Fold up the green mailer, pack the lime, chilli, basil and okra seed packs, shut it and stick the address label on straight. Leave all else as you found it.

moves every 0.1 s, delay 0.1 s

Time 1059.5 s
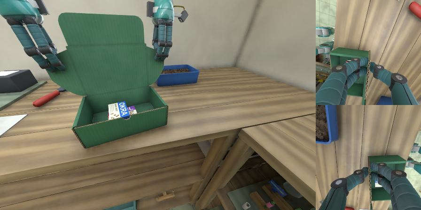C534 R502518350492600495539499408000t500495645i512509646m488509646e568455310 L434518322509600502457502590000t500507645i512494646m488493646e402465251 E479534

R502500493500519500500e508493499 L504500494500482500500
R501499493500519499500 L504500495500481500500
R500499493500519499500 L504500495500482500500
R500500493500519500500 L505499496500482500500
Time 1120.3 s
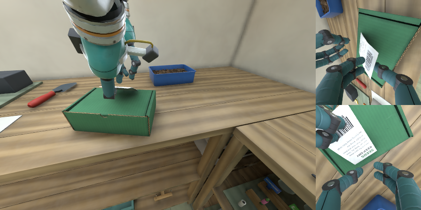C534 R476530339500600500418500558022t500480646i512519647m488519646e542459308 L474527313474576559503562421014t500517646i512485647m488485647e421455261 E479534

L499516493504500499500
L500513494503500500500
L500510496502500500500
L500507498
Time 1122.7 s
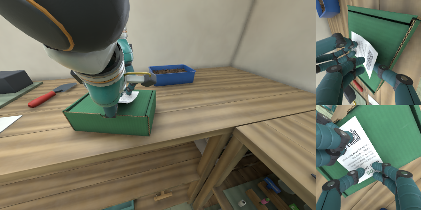C534 R474541331499600501418499558012t500486643i512514645m488516644e543462308 L473536310475572565503567426014t500517646i512485647m488485647e421462262 E479534

Rt500501500i500500501m500498501 L500498502
Rt500496502i500502502m500501502
Rt500495502i500504502m500502502
Rt500494503m500503503
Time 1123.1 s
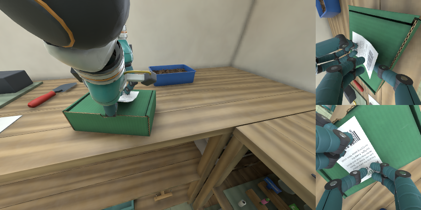C534 R474541330499600501418499558007t500489642i512512644m488514643e543462308 L473536310475572565503568426014t500517646i512485647m488485647e421462262 E479534

Rt500493503i500505502
Rt500493503i500506502m500504503 L500500499499500500500
L499501497497500500500
L499502495495500500500
Rt500493502 L499502492494500501500
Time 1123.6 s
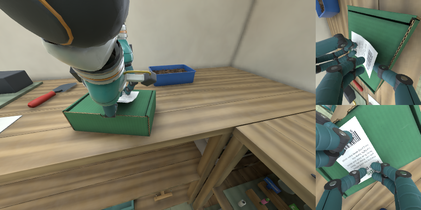C534 R474541330499600501418499558009t500488643i512513645m488514644e543462308 L473536310475572564503567426014t500517646i512485647m488485647e421462262 E479534

L499501490493500501500
L499500488493500501500
L498499485493500501500
L498497481494500500500
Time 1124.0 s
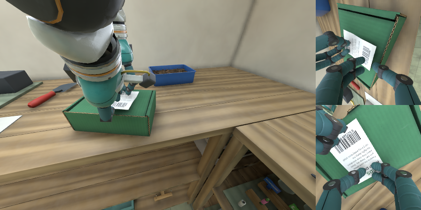C534 R474541330499600501418499558011t500486643i512514645m488514644e543462308 L472537305474578556502559419014t500517646i512485647m488485647e420461261 E479534

L498496485496500500500
L499498493
hold
hold
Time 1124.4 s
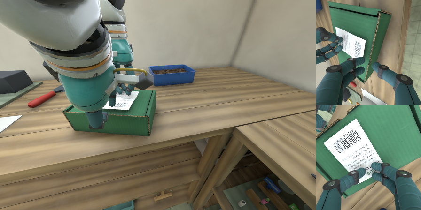C534 R474541330499600501418499558011t500486643i512514645m488514644e543462309 L472536298473582551502554416014t500517646i512485647m488485647e418459261 E479534

L500500501
hold
hold
L500501501
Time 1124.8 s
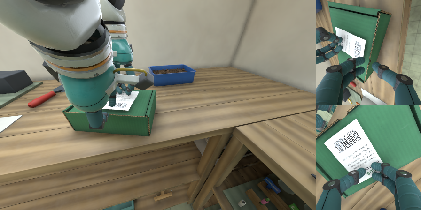C534 R474541330499600501418499558011t500486643i512514645m488514644e543462308 L472536298473582551502554416014t500517646i512485647m488485647e418459261 E479534

hold
L500501500
hold
hold
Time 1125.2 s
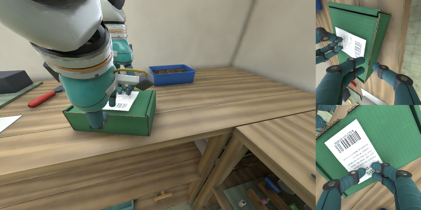C534 R474541330499600501418499558011t500486643i512514645m488514644e543462308 L472536298473582551502554416014t500517646i512485647m488485647e419459261 E479534

R504505498 L484491495e486488492
R505501498498499499500i500505502 L467482490e469480482
R503495498499494499500t500495502i500504501m500504502 L458480492e461479474
R502490497499489499500t500495501i500504501m500504501 L456483496e462482470
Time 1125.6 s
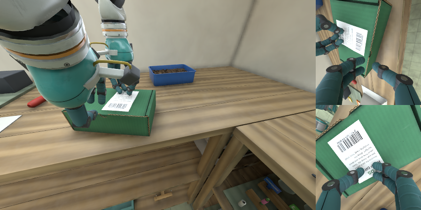C534 R475541330499600501418499557017t500483644i512516646m488517645e544462309 L467533297473581552502554416014t500517646i512485647m488485647e412455257 E479534

R500489492500487500500t500495500i500505500m500505500 L455483500e464483466
R499495485500487500500t500496500m500504500 L455485501e466486464
R498500482500488500500 L455487502e469487463
R498505483499490500500 L455487502
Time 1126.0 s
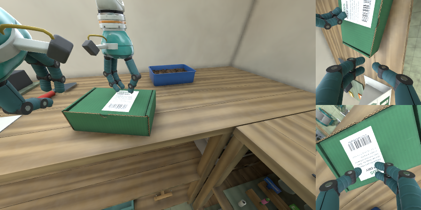C534 R475537327500600501410500544027t500477645i512521647m488521646e545459309 L448525295473581552501554416014t500517646i512485647m488485647e396447242 E479534

R499510488 L455486503
R500513494 L458486503
R500514498500500500500 L473491502
R500514500
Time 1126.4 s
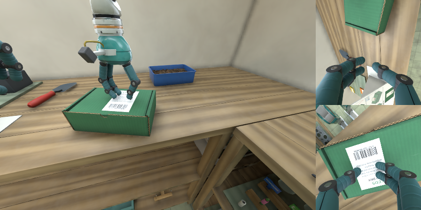C534 R475539321500600500406500533030t500476645i512523646m488523646e545460309 L429518297473581552501554416014t500517646i512485647m488485647e385443226 E479534

R501511499
hold
R501506500t500502500i500499500m500500501
R501500499t500505499i500496499m500497500
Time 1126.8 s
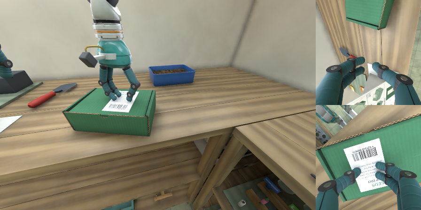C534 R474541321500600501406499533030t500476645i512523646m488522645e545461309 L424517297473581552501554416014t500517646i512485647m488485647e384443224 E479534

R501494497t500510497i500493498m500494499
R501490492i500493499m500493499
R499492482t500496501i500503501m500503501
R498500475t500492503
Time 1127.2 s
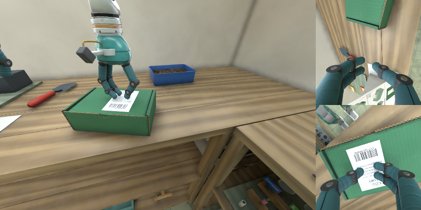C534 R475538319500600500406500533017t500484643i512518645m488517645e546460309 L424517297473581552501554416014t500517646i512485647m488485647e384443224 E479534

R498509480e496499499
R499514490
R499515497
R500514499
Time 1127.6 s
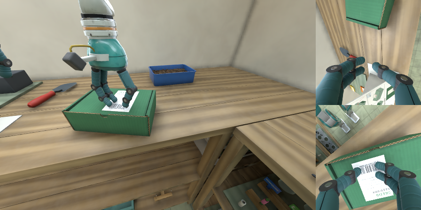C534 R474541312500600500406500533029t500476646i512522646m488522646e545459309 L424517297473581552501554416014t500517646i512485647m488485647e384443224 E479534

R501514499m500502501
hold
hold
Ri500501501m500503502 L499500501
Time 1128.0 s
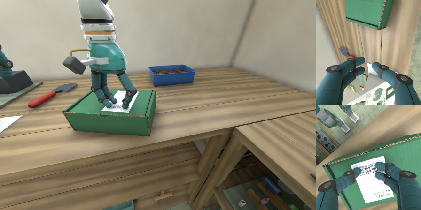C534 R473542312500600501406500533030t500475645i512522646m488521645e544460309 L424517297473581552501554416014t500517646i512485647m488485647e384443225 E479534

Rt500501501
Rm500504502
hold
Rm500505503
L499499502
Rt500501501 L498499502
Ri500502501m500506503
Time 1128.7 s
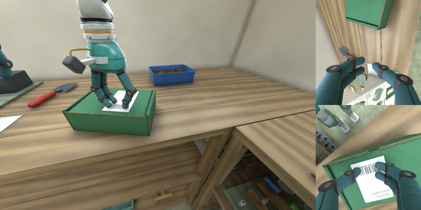C534 R473541312500600501406499533029t500476645i512522646m488521646e544460309 L424517297473581552501554416014t500517646i512485647m488485647e384443225 E479534

hold
Rt500501501
Ri500502501m500507503
R501510499t500501501
R501504499
R501498501i500502501m500507503
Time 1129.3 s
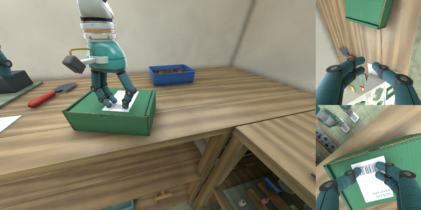C534 R473541312500600501406500533029t500476646i512523647m488522646e544460309 L424517297473581551501554416014t500517646i512485647m488485647e384443224 E479534

R501491505m500507503
R502488517i500499500
R503490534t500499499i500499499m500498499
R504497540m500495498
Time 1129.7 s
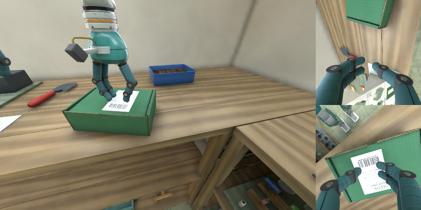C534 R474537315500600501406500533033t500477646i512524648m488528649e546458309 L424516297473581552501554416014t500517646i512485647m488485647e384443224 E479534

R503505535
R502510523
R501512511m500498499e496506499
R500513503m500499499e496504499
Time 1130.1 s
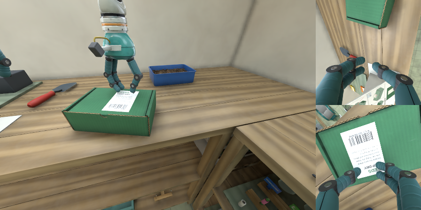C534 R476539330500600500406500533031t500476645i512523647m488524647e545461309 L424517297473581552501554416014t500517646i512485647m488485647e384443224 E479534

R500512500
R500510499
hold
hold
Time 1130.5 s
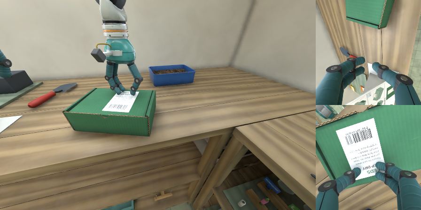C534 R475541330500600501406499533030t500476645i512523646m488522646e544463309 L424517297473581552501554416014t500517646i512485647m488485647e384443224 E479534

hold
Rm500502502
Rt500501501
Ri500500501
R502507499m500503502 Lt500508500i500492500m500492500
R502502499
R503489499t500491501i500510500m500513502
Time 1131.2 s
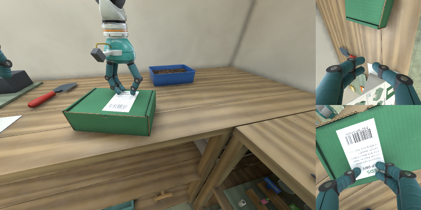C534 R475541330500600501406500533030t500476646i512523647m488522646e544462309 L424517297473581552501554416016t500518646i512484647m488484647e384443224 E479534

R504470498t500488500i500512500m500516501
R508456496t500490500i500509500m500510500
R514454492m500503499e518471499
R518457491t500499500m500498499e521472499
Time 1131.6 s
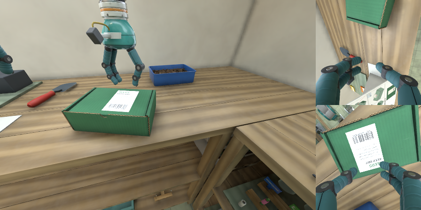C534 R477529329500600501406500533051t500467646i512533647m488535648e548456309 L424516297473581552501554416030t500524646i512477647m488477647e384443224 E479534

R520458491e523474498
R516469493e518482498
R508484496
hold
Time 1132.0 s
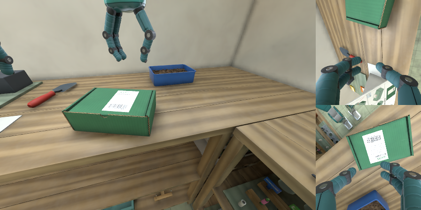C534 R484513326500600501406500533051t500465646i512533647m488534647e557445308 L424517297473581552501554416030t500524646i512477647m488477647e384443224 E479534

hold
hold
hold
hold
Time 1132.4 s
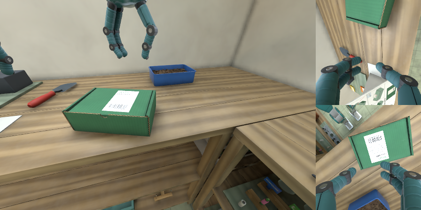C534 R485511325500600500406500533051t500465646i512533647m488533647e558445308 L424517297473581552501554416030t500524646i512477647m488477647e384443224 E479534

L501501499
L501502499
hold
hold
hold
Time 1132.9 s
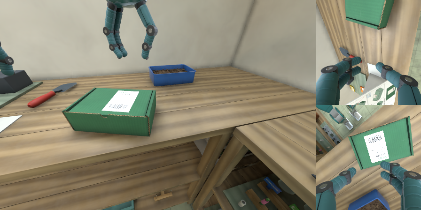C534 R485511325500600500406500533051t500465646i512533647m488533647e558445308 L424517297473581552501554416030t500524646i512477647m488477647e384443224 E479534

hold
hold
hold
hold
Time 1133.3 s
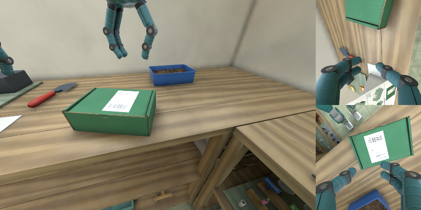C534 R485511325500600500406500533051t500465646i512533647m488533647e558445308 L424517297473581552501554416030t500524646i512477647m488477647e384443224 E479534

hold
hold
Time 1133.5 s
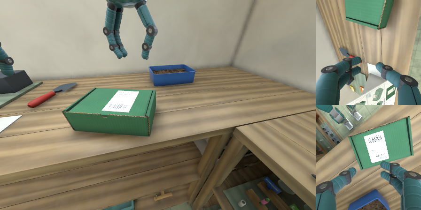C534 R485512325500600500406500533051t500465646i512533647m488533647e558445308 L424517297473581552501554416030t500524646i512477647m488477647e384443224 E479534

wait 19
R500500500500499500500
done
